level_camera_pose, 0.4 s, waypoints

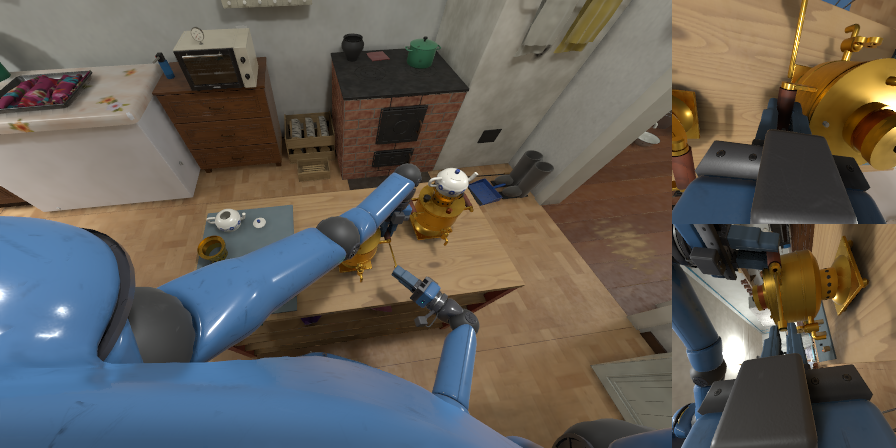R 194 717 306, -73 0 68, 0 100 0, 12. L 174 715 455, -14 96 -23, -98 -17 -14, 20. Base. Head 14 56. Camera 881, 0 83 56, 100 0 0
R549679326427500568500600500012 L544679364486596477402483486020 B500500500 E500500

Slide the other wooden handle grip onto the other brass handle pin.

R548679330427500568500600500000 L544679364486596477402483486000
